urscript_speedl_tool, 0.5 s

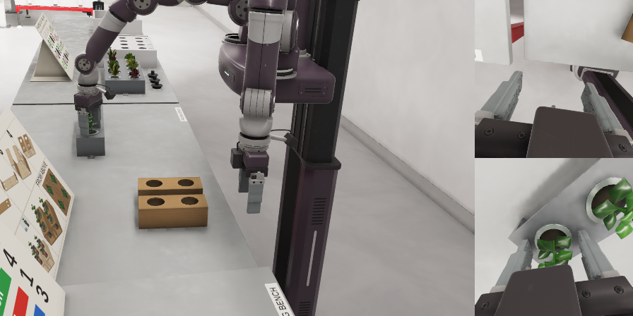R -449 622 1622, 1 100 0, 25 0 97, 68. L 63 535 1027, 0 100 1, -19 -1 98, 87. Base. Camera 704, 3 39 92, 100 -7 0

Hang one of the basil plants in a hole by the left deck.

speedl(in_tool([0.000, 0.000, 0.013, 0.00, 0.00, 0.00]), a=5) # right
rq_move(72) # right
speedl(in_tool([0.000, 0.000, 0.000, 0.00, 0.00, 0.00]), a=5) # left
rq_move(20) # left
set_base([0.000, 0.000, 0.000])
